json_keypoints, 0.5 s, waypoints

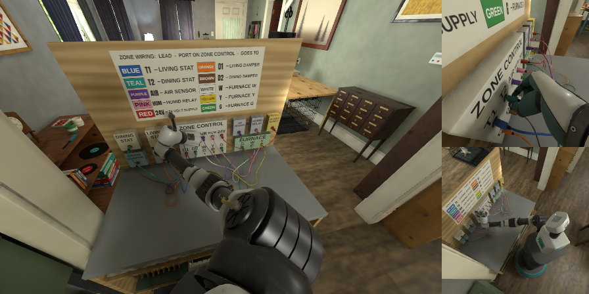R 478 -623 1048, 41 -48 -78, -76 -65 0, 1, tips 15 36 124, 16 58 125, 7 45 63, -10 43 56, -22 42 51. Base. Head -63 39. Camera 30 -80 1557, 35 -69 -63, -89 -45 0
{"arm": {"points": [428.7, -565.1, 1140.6, 485.7, -616.0, 1047.5, 469.7, -629.6, 1047.5], "thumb": [15.4, 35.6, 123.9], "index": [15.8, 58.4, 124.9], "middle": [6.5, 44.6, 62.7], "ring": [-10.1, 43.0, 55.7], "little": [-22.4, 42.0, 51.1]}, "base": [0.0, 0.0, 0.000], "head": [-1.100, 0.680]}

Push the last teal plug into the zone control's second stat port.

{"arm": {"points": [435.3, -567.4, 1139.6, 490.4, -621.1, 1047.0, 474.7, -633.5, 1047.0], "thumb": [17.3, 57.9, 114.6], "index": [19.8, 36.2, 114.8], "middle": [6.5, 44.7, 62.7], "ring": [-10.4, 42.7, 56.1], "little": [-22.1, 41.9, 51.0]}, "base": [0.1, -0.1, 0.000]}
